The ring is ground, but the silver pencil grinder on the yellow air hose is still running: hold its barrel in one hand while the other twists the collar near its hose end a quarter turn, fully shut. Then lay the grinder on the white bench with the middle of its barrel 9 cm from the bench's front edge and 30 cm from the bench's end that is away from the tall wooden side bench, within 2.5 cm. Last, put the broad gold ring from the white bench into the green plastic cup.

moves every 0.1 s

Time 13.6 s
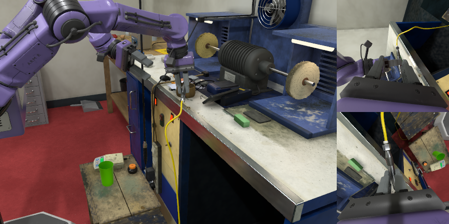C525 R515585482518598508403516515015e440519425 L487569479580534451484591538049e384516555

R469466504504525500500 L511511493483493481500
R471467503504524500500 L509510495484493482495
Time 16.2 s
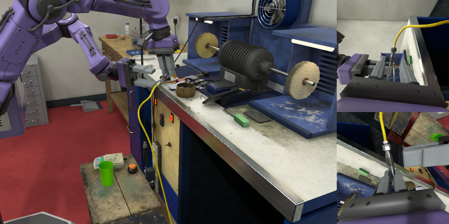C525 R503572483521598508413514547015e430509423 L490573476589503454505599516040e396541565

hold
hold
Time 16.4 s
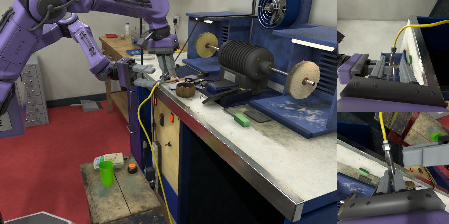C525 R503572483521598508413514547015e430509423 L490573476589503454505599516040e396541565

hold
hold
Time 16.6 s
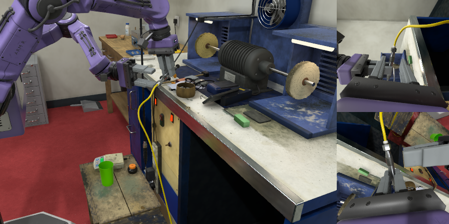C525 R503572483521598508413514547015e430509423 L490573476589503454505599516040e396541565

hold
hold
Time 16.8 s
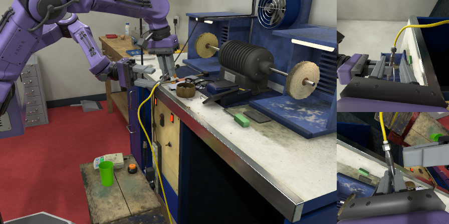C525 R503572483521598508413514547015e430509423 L490573476589503454505599516040e396541565

L505499498
L510499495500500500497
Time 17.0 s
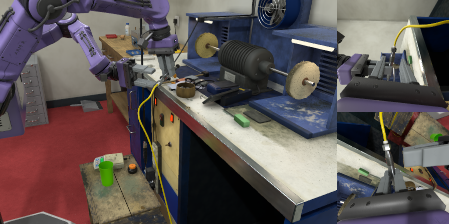C525 R503572483521598508413514547015e430509423 L491573476589503454505599516040e396541565

L519499490
L525498487
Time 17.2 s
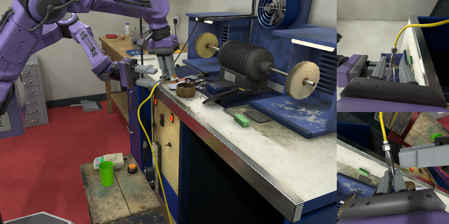C525 R503572483521598508413514547015e430509423 L493573475589503454505599516037e397542564

L525498487500500499497
L520499490
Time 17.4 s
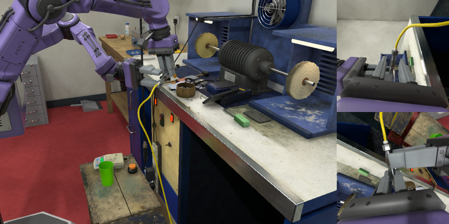C525 R503572483521598508413514548015e429509423 L497572473589503454505599516034e399543560

L512499494
hold
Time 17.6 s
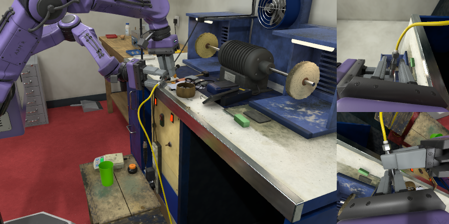C525 R503572483521598508413514548015e430509423 L500572472589502454506599516034e401544558

hold
hold
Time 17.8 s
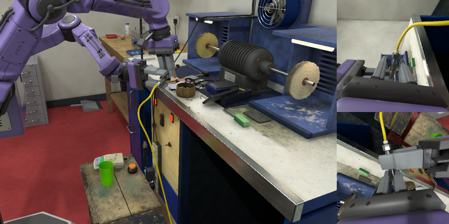C525 R503572483521598508413514547015e430509423 L500572471589502454506599516034e401544558

hold
L500500500501500500466
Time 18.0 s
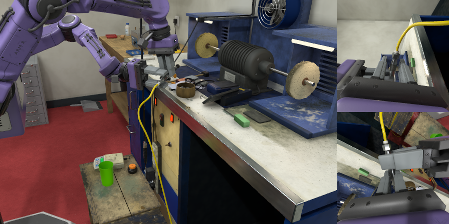C525 R503572483521598508413514547015e430509423 L500572471589502454506599516034e401544558

hold
hold
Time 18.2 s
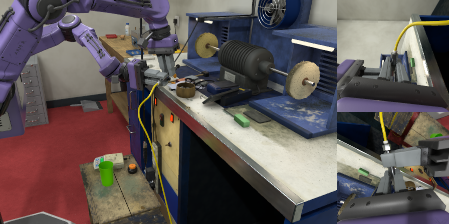C525 R503572483521597508413514548015e429509423 L500572471589503454506598516016e401544558

L499499499500500500500
R499501500500500502500 L499499499499501497500
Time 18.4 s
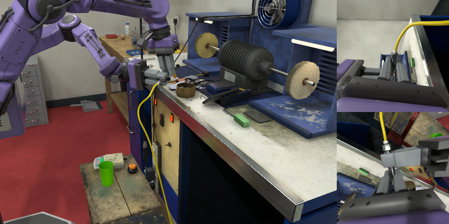C525 R503572483521597509413514548015e429508423 L500572471589503454505599516016e401544558

R499501500502499506500 L499498500497502493500
R499501501505498511500 L500498500494503487500
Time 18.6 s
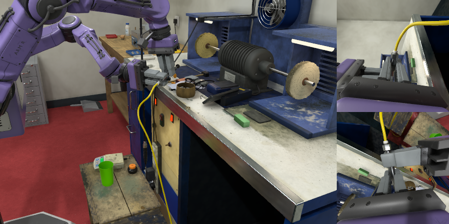C525 R503572483519598509413513548015e430509423 L500572471589500454508599515015e401546559

R499501501507497515500 L500497499492504482500
R499501500508497518500 L500497499490504479500
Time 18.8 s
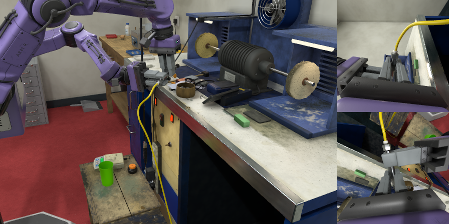C525 R503572483512598513412505547015e433511422 L500572471587491452516598511015e402553560

R499501501509496518500 L500496499490504478500
R498500501509496519500 L499496500489504478500
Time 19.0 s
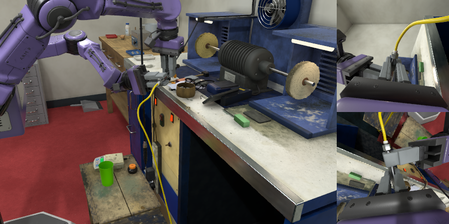C525 R503572483502598518411494545015e436514421 L500572471584478451527596504015e403561561

R497500501510497519500 L498496500489504477500
R497500501510497519500 L498496500489504477500
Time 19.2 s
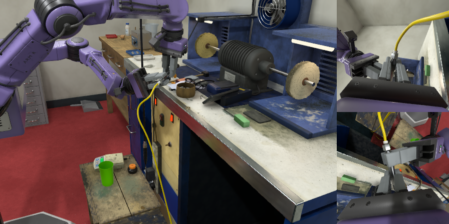C525 R503572483492597523411483542015e439517422 L500571471580465451539592498015e404568560

R498500500510497519500 L498496500489504477500
R498500500509497519500 L499496499489504478500
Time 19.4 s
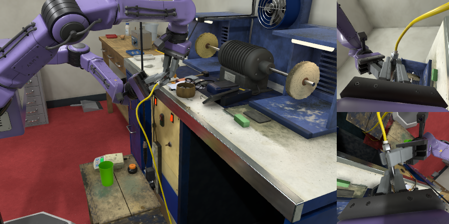C525 R502572483481594528412471539015e443521422 L500571471574453452550586491015e405573557

R498500500509497519500 L499496500489504478500
R498500501509497519500 L498497500489504477500
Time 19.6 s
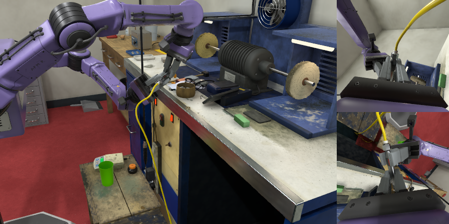C525 R502572483471590532415461535015e446525423 L500570471566442453559579485015e406577553

R498500501510497519500 L498497501489504477500
R498500501509498519500 L498497500489504478500
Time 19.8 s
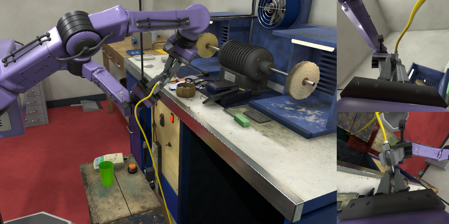C525 R502572483462586535419451531015e449531426 L499570471557431456568570479015e407580547

R498500500508498517500 L499497500490504481500
R498500501507499513500 L499497500492503485500
